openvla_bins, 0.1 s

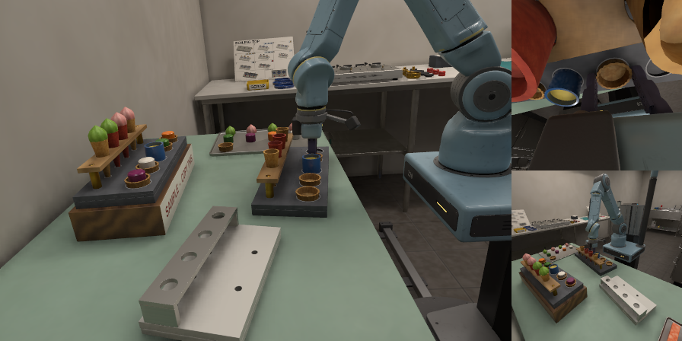R 133 -31 827, 8 93 37, 20 -37 90, 45. Base. Camera 1186, -8 -93 -37

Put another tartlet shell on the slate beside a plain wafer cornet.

128 128 128 128 128 128 190 128 128 128
